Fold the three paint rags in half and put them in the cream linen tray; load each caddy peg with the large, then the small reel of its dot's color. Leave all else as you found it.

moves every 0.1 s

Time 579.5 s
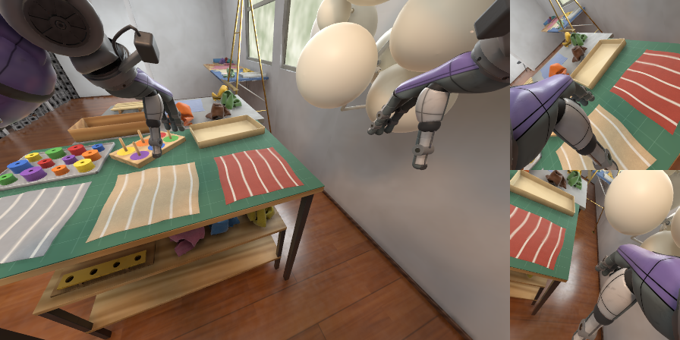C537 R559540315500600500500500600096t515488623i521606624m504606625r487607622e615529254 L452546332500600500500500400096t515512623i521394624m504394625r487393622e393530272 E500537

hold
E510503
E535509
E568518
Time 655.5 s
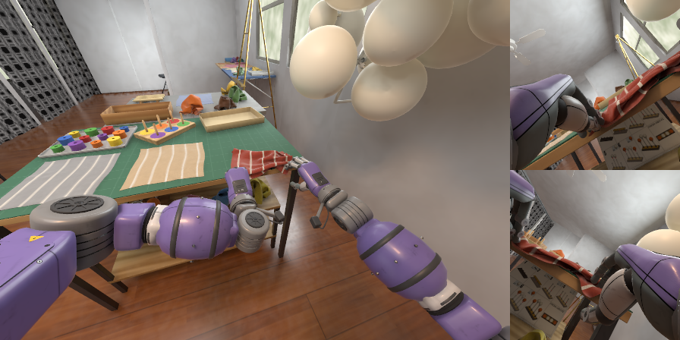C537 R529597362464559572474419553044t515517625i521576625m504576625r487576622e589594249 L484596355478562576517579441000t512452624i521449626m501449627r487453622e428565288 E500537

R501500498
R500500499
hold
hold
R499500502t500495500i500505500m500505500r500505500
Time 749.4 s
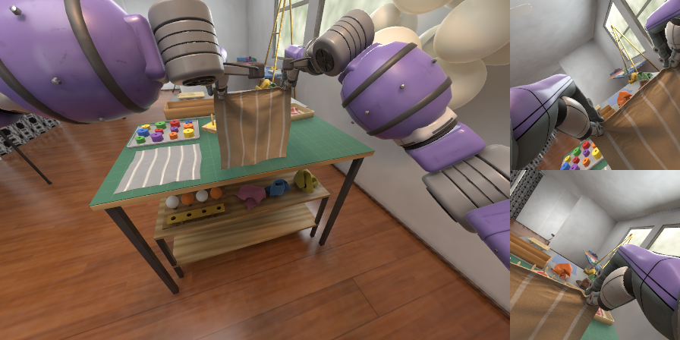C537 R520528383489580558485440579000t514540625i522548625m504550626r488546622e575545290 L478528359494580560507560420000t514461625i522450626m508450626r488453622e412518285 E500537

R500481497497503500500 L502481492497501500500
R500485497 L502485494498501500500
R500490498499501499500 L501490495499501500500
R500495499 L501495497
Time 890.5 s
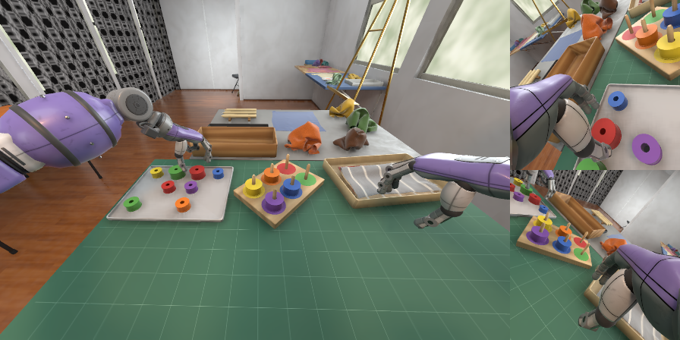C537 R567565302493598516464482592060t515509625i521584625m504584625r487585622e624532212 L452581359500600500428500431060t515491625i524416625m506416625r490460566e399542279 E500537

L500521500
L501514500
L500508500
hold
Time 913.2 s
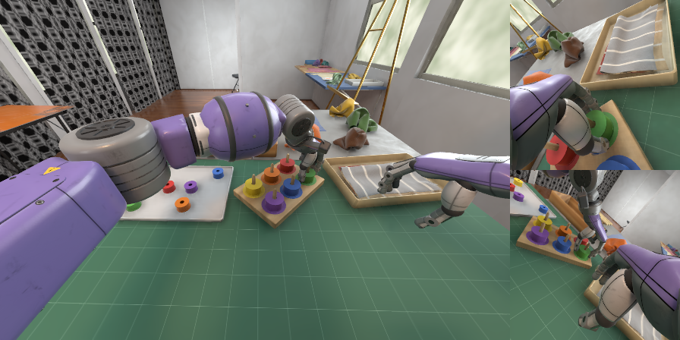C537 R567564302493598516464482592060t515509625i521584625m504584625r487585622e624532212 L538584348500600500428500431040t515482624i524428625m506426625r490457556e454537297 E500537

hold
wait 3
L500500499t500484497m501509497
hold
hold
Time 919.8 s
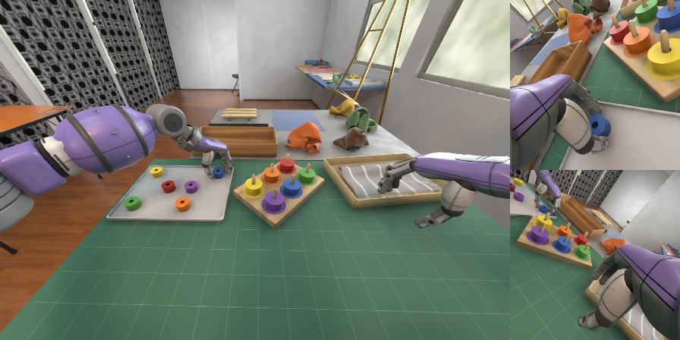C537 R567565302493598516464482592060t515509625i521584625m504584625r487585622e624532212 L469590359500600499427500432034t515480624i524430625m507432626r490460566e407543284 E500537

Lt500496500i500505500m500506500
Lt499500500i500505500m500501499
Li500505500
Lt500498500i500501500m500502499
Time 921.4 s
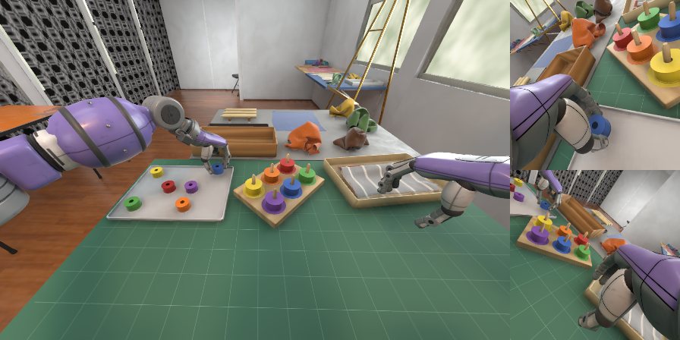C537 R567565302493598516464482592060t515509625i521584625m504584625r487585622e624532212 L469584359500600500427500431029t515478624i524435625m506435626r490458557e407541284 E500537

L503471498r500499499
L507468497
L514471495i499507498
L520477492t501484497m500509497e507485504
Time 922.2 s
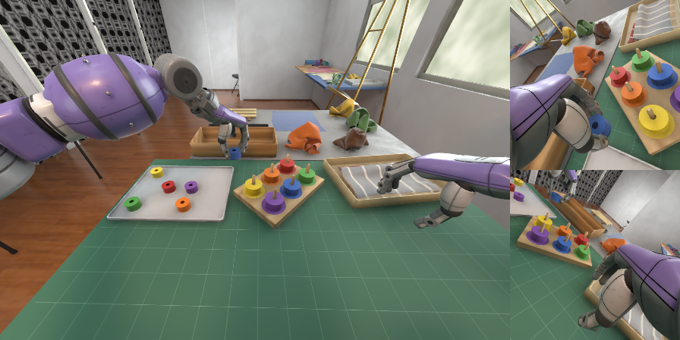C537 R567565302493598516464482592060t515509625i521584625m504584625r487585622e624532212 L484567353500600500428500431028t515478625i524435625m507435626r490457556e412532287 E500537

L532499487
L533500487e515494507
L533500487
L532500487
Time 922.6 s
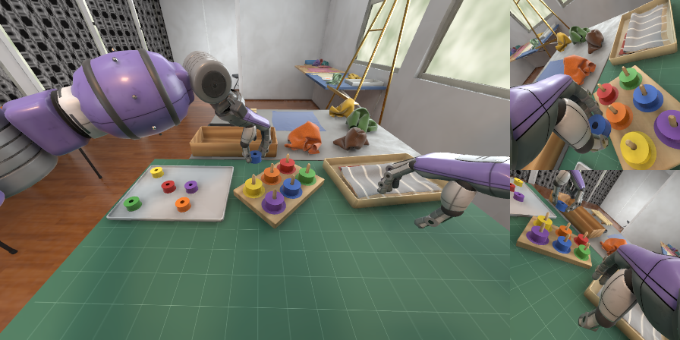C537 R566565302493598516464482592060t515509625i521584625m504584625r487585622e624532212 L500566346500600500428500431028t515478625i524435625m507435626r490457556e419530290 E500537

L532500487
L533501487
L532500487
L530500488e519495505
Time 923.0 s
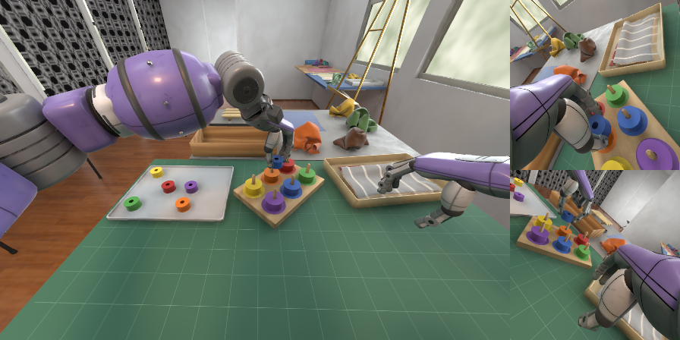C537 R567565302493598516464482592060t515509625i521584625m504584625r487585622e624532212 L515566340500600500428500431028t515478625i524435625m507435626r490457556e428529293 E500537

L527502489e518494504
L523504491
L517506493
L511507496
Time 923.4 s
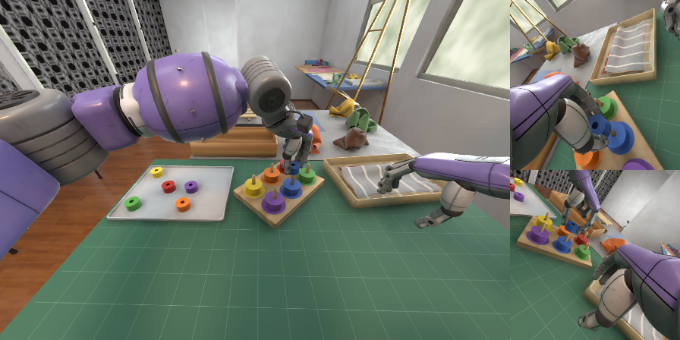C537 R566565302493598516464482592060t515509625i521584625m504584625r487585622e624532212 L524568337500600500428500431028t515478625i524435625m507435626r490457556e435528295 E500537

L506503498
hold
hold
hold
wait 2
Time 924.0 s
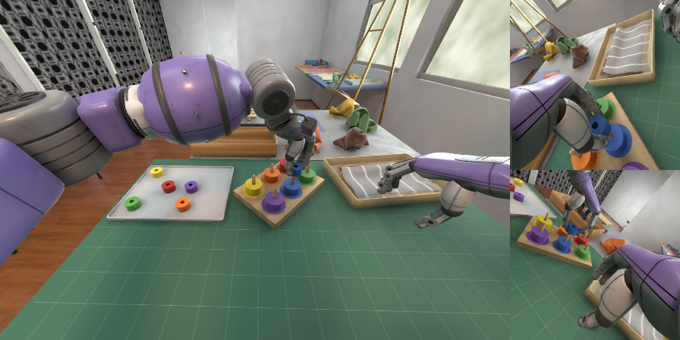C537 R567565302493598516464482592060t515509625i521584625m504584625r487585622e624532212 L525569336500600500428500431028t515478625i524435625m507435626r490457556e436528295 E500537

L499502500
L499504500
L499505500
L500505500
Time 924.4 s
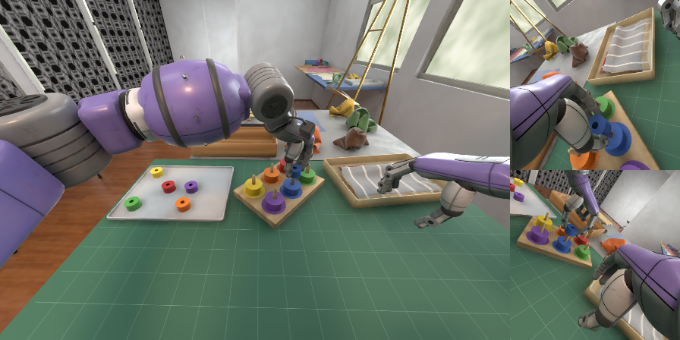C537 R567565302493598516464482592060t515509625i521584625m504584625r487585622e624532212 L524570336500600500428500431028t515478625i524435625m507435626r490457556e436529295 E500537

L500506500
L500506500
L500506500
L500505500
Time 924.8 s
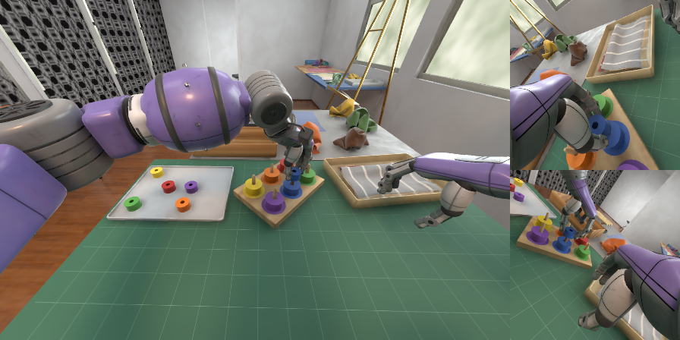C537 R567565302493598516464482592060t515509625i521584625m504584625r487585622e624532212 L524573336500600500428500431028t515478625i524435625m507435626r490457556e435531295 E500537

L500505500
L500506500
L500506500t500484496m499510496
L500506500
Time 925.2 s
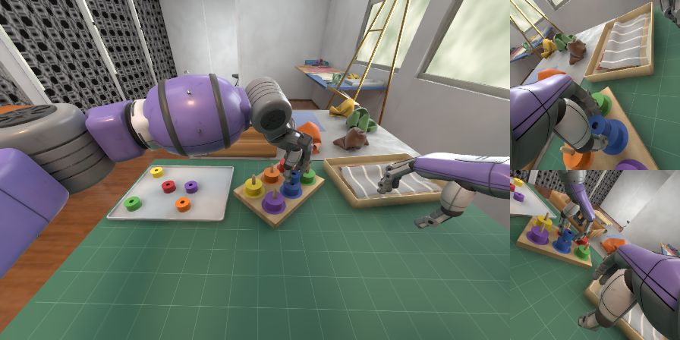C537 R567565302493598516464482592060t515509625i521584625m504584625r487585622e624532212 L524575336500600500428500431028t515478625i524435625m506435625r490457556e435532295 E500537

L500506499
L500506500
L500505500
L500505500
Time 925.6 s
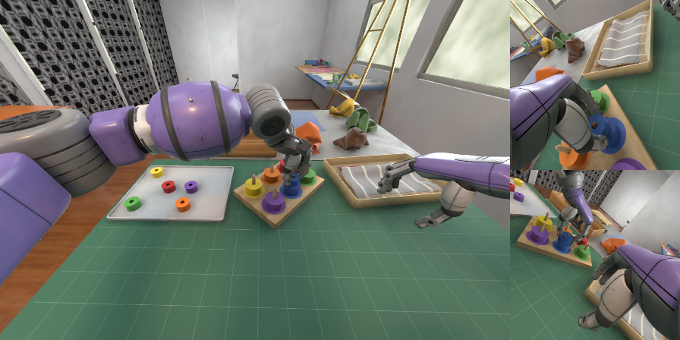C537 R567565302493598516464482592060t515509625i521584625m504584625r487585622e624532212 L524578336500600500428500431028t515478624i524435625m506435625r490457556e435533295 E500537

L500505500
L500504500
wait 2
Lt501489498i500504499m500507497
Lt500497500i500501500m500502500
Lt500501500i500499500m500499500
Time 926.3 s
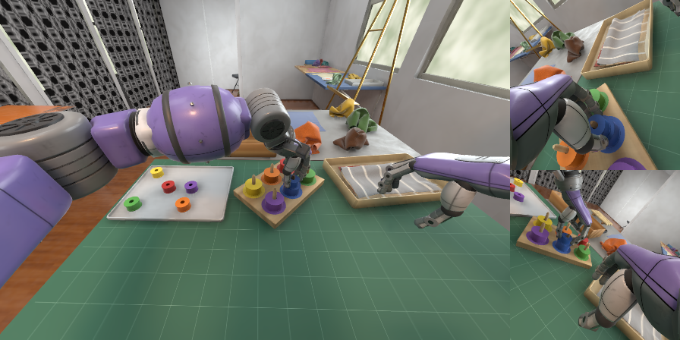C537 R567565302493598516464482592060t515509625i521584625m504584625r487585622e624532212 L524579336500600500428500431029t515479625i524435625m506435625r490457556e435534295 E500537

Lt500501500i500499500m500499500
Lt500502500i500498500m500498500
Lt500502500i500497500m500498500
Lt500506500i500492500m500491500r500501502
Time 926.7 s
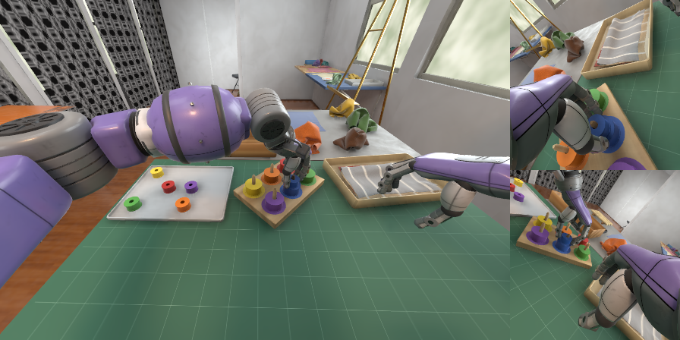C537 R567565302493598516464482592060t515509625i521584625m504584625r487585622e624532212 L524579336500600500428500431033t515481625i524433625m506433626r490457556e435534295 E500537

Lt500506500i500489500m500489500r500501505
Lt500503500r500501505
Lr500501506
Lr500501505
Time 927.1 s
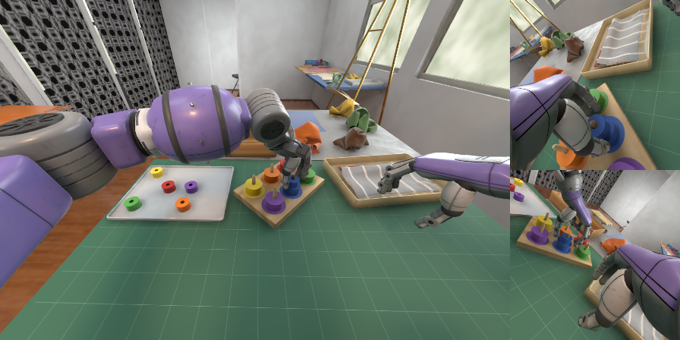C537 R567565302493598516464482592060t515509625i521584625m504584625r487585622e624532212 L524579336500600500428500431049t515486625i524422625m506422626r490459562e435534295 E500537

Lt500499500r500501504
hold
hold
L500495500
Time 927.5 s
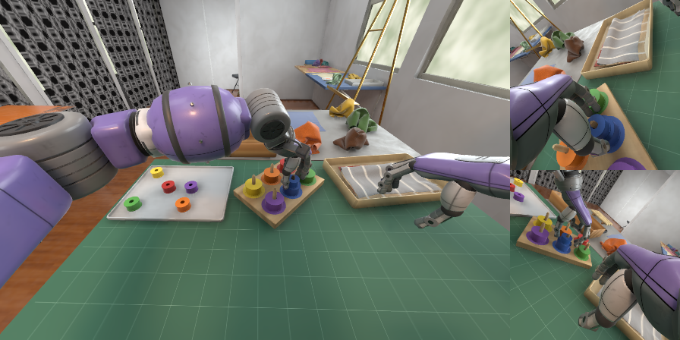C537 R567565302493598516464482592060t515509625i521584625m504584625r487585622e624532212 L524579336500600500428500431048t515485625i524422625m506421626r490460566e435534295 E500537

L500489500499501500500
L499481500
L496477499500500500500e498485499
L488478498
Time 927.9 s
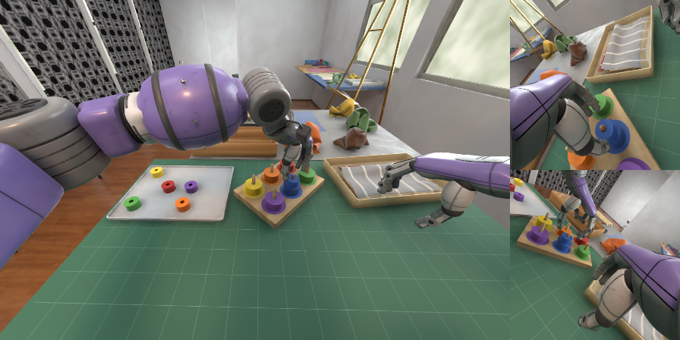C537 R566564301493598516464482592060t515509625i521584625m504584625r487585622e624532212 L523570336500600500427500431048t515485625i524422625m506421626r490460566e435530295 E500537

L481483497
L475490497
L473496496
L469498496
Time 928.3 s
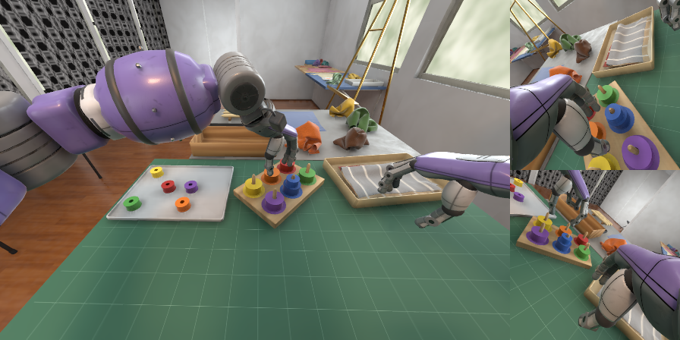C537 R567564301493598517464482592060t515509625i521584625m504584625r487585622e624532212 L512566334500600500427500431048t515485625i524422625m506421626r490460566e425528292 E500537

L466499495e469501488
L464500494e468501486
L464499494e470501485
L464499495e470501483
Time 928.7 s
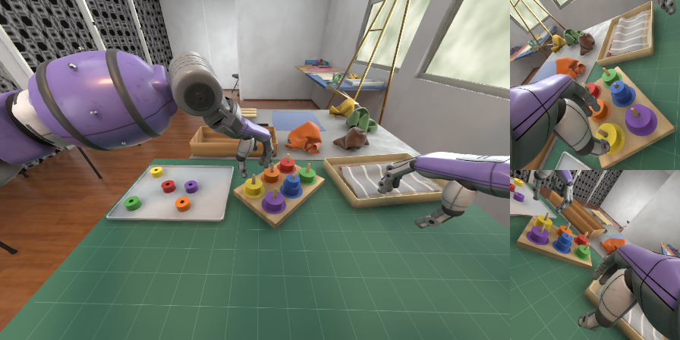C537 R567564301493598516464482592060t515509625i521584625m504584625r487585622e624532212 L498566332500600500427500431048t515485625i524422625m506421626r490460566e412529287 E500537

L464500495
L465501495
L465502495
L465503495
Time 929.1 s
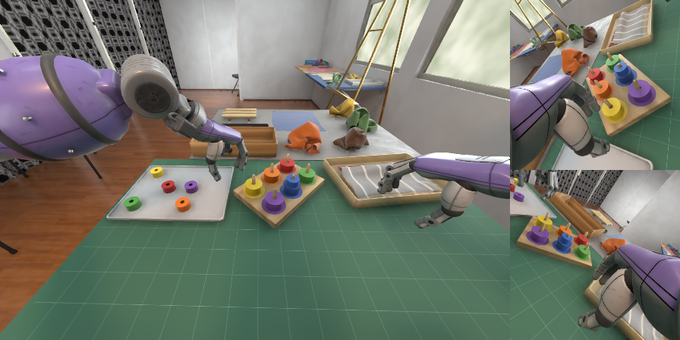C537 R567565302493598516464482592060t515509625i521584625m504584625r487585622e624532212 L480567330500600500427500431048t515485625i524422625m506421626r490460566e400531279 E500537

L464504494
L464506494
L465508495e478504476
L467510495e481503477
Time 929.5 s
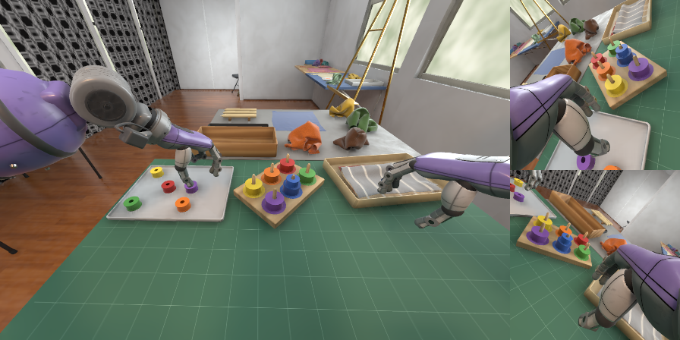C537 R567564301493598516464482592060t515509625i521584625m504584625r487585622e624532212 L465569328500600500427500431048t515485625i524422625m506421626r490460566e389533268 E500537

L470510496e484504479
L472512496
L476515496
L482522497
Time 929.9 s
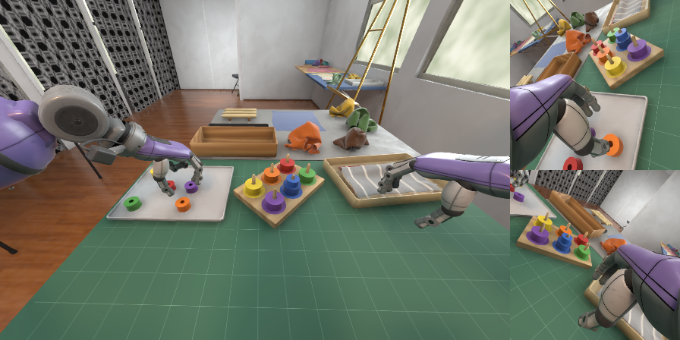C537 R567564302493598516464482592060t515509625i521584625m504584625r487585622e624532212 L453576326500600500427500431048t515485625i524422625m506421626r490460566e383536260 E500537

L486528498
L493528499
L498525500
L500519500
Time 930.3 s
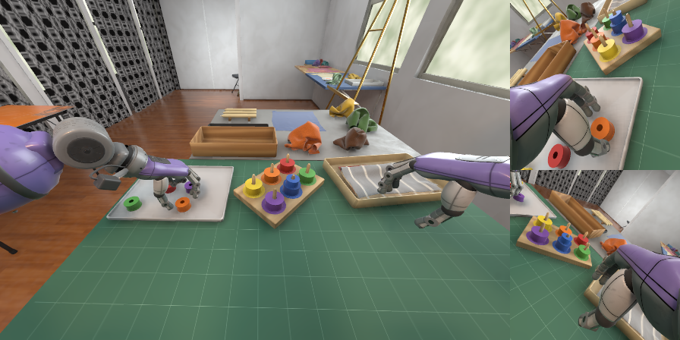C537 R567565302493598516464482592060t515509625i521584625m504584625r487585622e624532212 L451587325500600500427500431048t515485625i524422625m506421626r490460566e381540256 E500537

L500514500
L500507500
hold
L500500500
hold
Lt500497500i500503500m501504500
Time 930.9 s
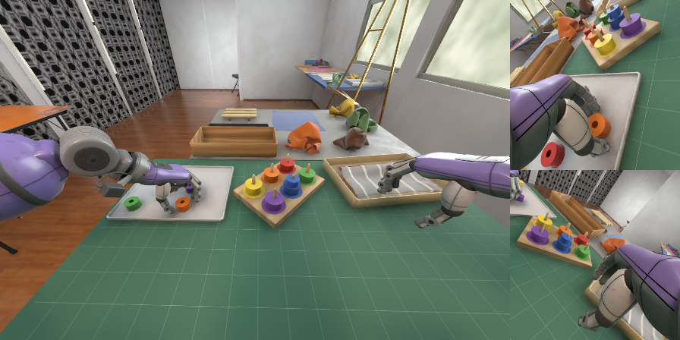C537 R567565302493598516464482592060t515509625i521584625m504584625r487585622e624532212 L451590325500600500427500431048t515485625i524422625m506421626r490460566e381541256 E500537

Lt500494500i500505500m501506500
Li500505500
Lt500495500i500505500m500506500
Lt500495500i500505500m500506500
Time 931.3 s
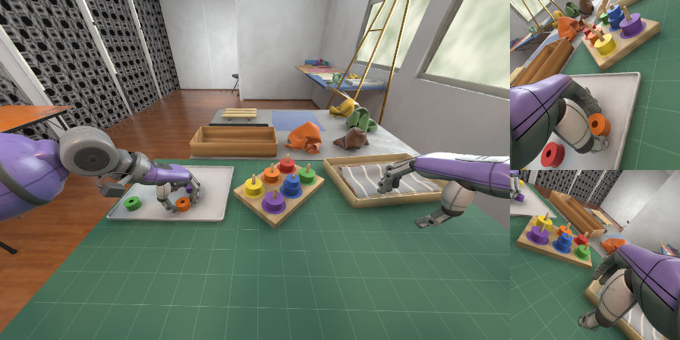C537 R567565302493598516464482592060t515509625i521584625m504584625r487585622e624532212 L451590325500600500427500431035t515479625i524428625m507429626r490460566e381541256 E500537

Lt500495500i500505500m500506500
Lt500495500i500505500m500506500
Lt500500499i500506500m500501499
Lt500496499i500501500m500503499
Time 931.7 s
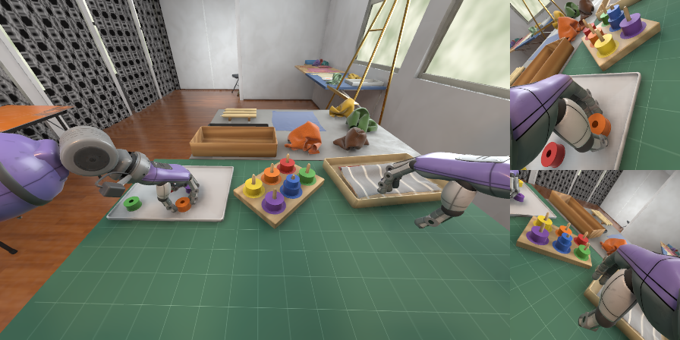C537 R567565302493598516464482592060t515509625i521584625m504584625r487585622e624532212 L451590325500600500427500431031t515478625i524433626m507432626r490460566e381541256 E500537

Lt501489498i499503499m499505498r500500499
Lt502483497i499504499m499507498r500500497
Lt501487498m500506498
Li499505499r500500497
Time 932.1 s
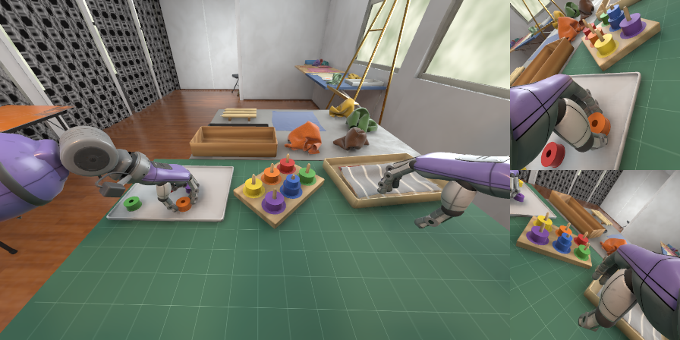C537 R567565302493598516464482592060t515509625i521584625m504584625r487585622e624532212 L451590325500600500427500431029t515476625i524432626m506432626r490460563e381541256 E500537

Lr500500497
Li499505498
Lr500500497
hold
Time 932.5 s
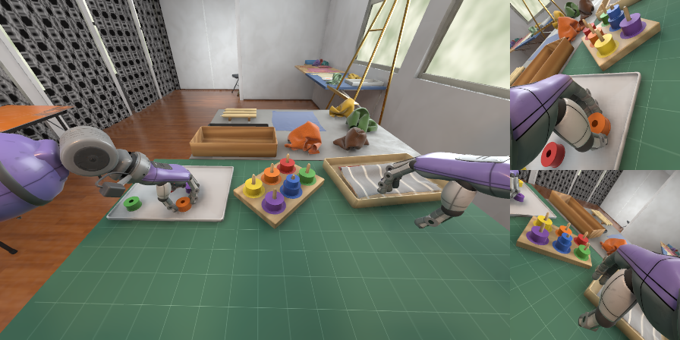C537 R567565302493598516464482592060t515509625i521584625m504584625r487585622e624532212 L451590325500600500427500431029t515476625i524432625m507432626r490460560e381541256 E500537

L500499500r500499497
L500495500
L500489500
L500483500r500499499
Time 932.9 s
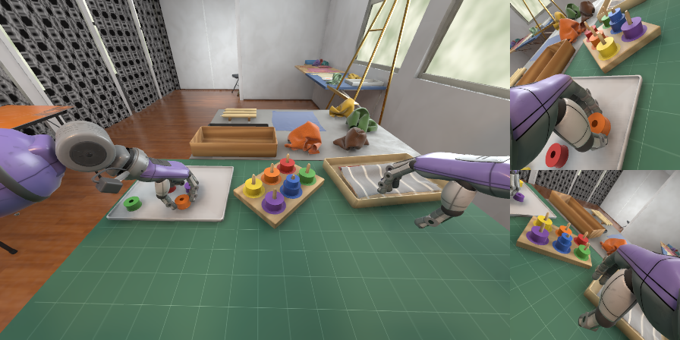C537 R567565302493598516464482592060t515509625i521584625m504584625r487585622e624532212 L451587325500600500427500431029t515476625i524432625m507432626r490459557e381541256 E500537

L501477500e500490501
L503471501e502487504
L506468502r500499499
L512471505
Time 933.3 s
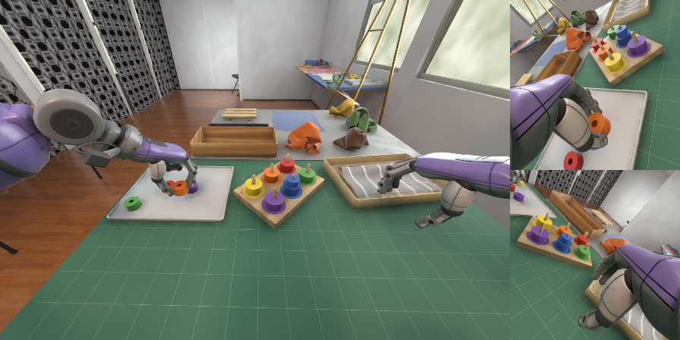C537 R567565302493598516464482592060t515509625i521584625m504584625r487585622e624532212 L452574326500600500427500431029t515476625i524432625m507432626r490458556e382536258 E500537

L517477508
L524481510
L529486512
L531492513
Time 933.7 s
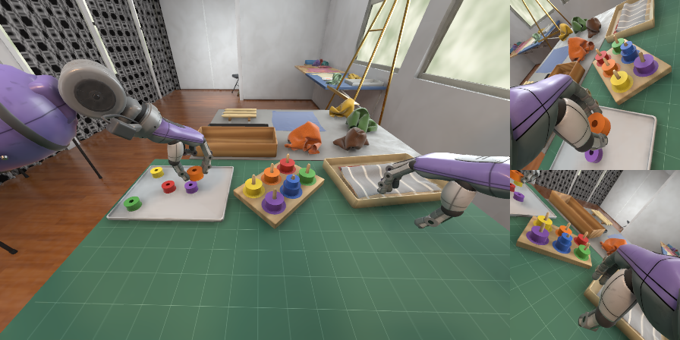C537 R567565302493598516464482592060t515509625i521584625m504584625r487585622e624532212 L464567331500600499427500431029t515476625i524432625m507432626r490457556e388533267 E500537

L531496512e520495523
L531499512e520495521
L530499512e521497520
L531500513e522497519
